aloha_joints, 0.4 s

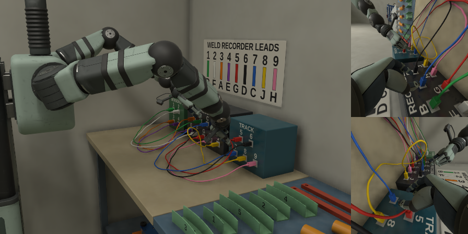R joints 114 35 28 83 -11 -16 -120, 637 -189 95, 59 1 -81, 5 100 5, 16, tips 13 19 104, 12 58 105, 5 36 62, -8 34 55. L joints 120 9 25 82 -16 -9 -97, 638 17 144, 58 -5 -81, 0 100 -6, 11, tips 15 -23 103, 13 -57 105, 6 -37 54, -8 -36 49. Torso joints 763. Base. Camera -25 -1122 466, 43 87 -24, 90 -44 0
[2.098, 0.161, 0.436, 1.425, -0.272, -0.150, -1.689, 0.14, 0.015, -0.023, 0.103, 0.013, -0.057, 0.105, 0.006, -0.037, 0.054, -0.008, -0.036, 0.049, 1.986, 0.614, 0.489, 1.453, -0.199, -0.287, -2.102, 0.20, 0.013, 0.019, 0.104, 0.012, 0.058, 0.105, 0.005, 0.036, 0.062, -0.008, 0.034, 0.055, 0.763, 0.000, 0.000, 0.000]

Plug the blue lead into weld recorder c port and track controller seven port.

[2.291, 0.209, 0.432, 1.741, -0.241, -0.024, -1.685, 0.17, 0.014, -0.021, 0.104, 0.012, -0.058, 0.106, 0.006, -0.036, 0.060, -0.008, -0.034, 0.055, 2.290, 0.719, 0.414, 1.756, -0.083, -0.247, -2.095, 0.18, 0.012, 0.021, 0.104, 0.012, 0.058, 0.105, 0.005, 0.036, 0.062, -0.008, 0.034, 0.055, 0.764, 0.000, 0.000, 0.000]
